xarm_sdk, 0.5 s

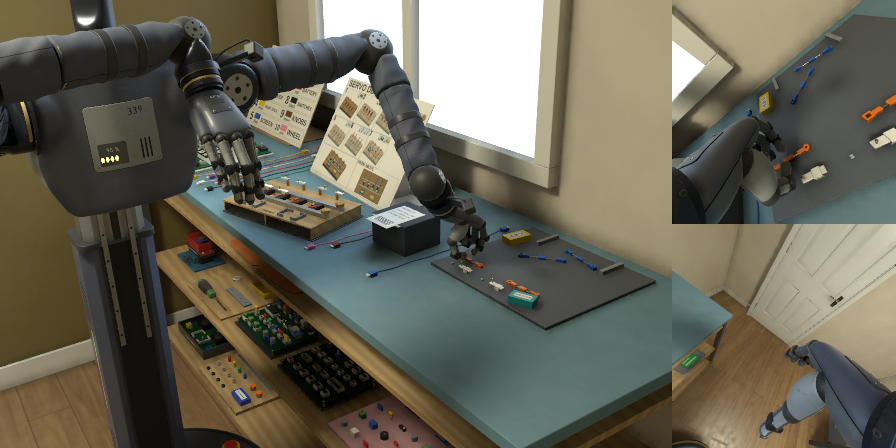R 435 73 1168, 0 0 -100, 100 0 0, 96, tips 15 -12 123, 21 106 124, 4 106 125, -13 107 122, -28 104 102. L 300 648 818, 0 0 -100, 5 -100 0, 7, tips 18 -31 107, 18 -63 108, 6 -43 74, -10 -40 66, -22 -39 60. Base. Camera 1408 -343 1544, -79 47 -40, 53 85 -5
right.set_servo_cartesian([434.8, 73.1, 1167.9, -180.0, 0.0, 90.0])
right.set_gripper_position(850)
right.move_thumb(14.9, -12.1, 123.1)
right.move_index(21.1, 105.7, 124.2)
right.move_middle(3.9, 106.3, 125.3)
right.move_ring(-12.6, 106.7, 121.6)
right.move_little(-28.2, 104.4, 102.2)
left.set_servo_cartesian([299.9, 648.3, 817.6, 179.8, -0.1, 2.7])
left.set_gripper_position(59)
left.move_thumb(17.6, -31.4, 106.5)
left.move_index(18.0, -62.9, 108.1)
left.move_middle(6.4, -43.3, 74.4)
left.move_ring(-9.8, -40.0, 66.1)
left.move_little(-21.6, -39.1, 59.8)
base.move(0.0, 0.0, 0.0)

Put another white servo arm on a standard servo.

right.move_thumb(14.9, -12.0, 123.1)
left.set_servo_cartesian([300.2, 648.5, 801.9, 180.2, -0.1, 2.7])
left.set_gripper_position(58)
left.move_thumb(17.6, -31.2, 106.7)
left.move_middle(6.4, -43.4, 74.6)
left.move_ring(-9.6, -40.1, 65.7)
left.move_little(-21.4, -39.1, 59.9)
base.move(0.2, 0.0, 0.0)
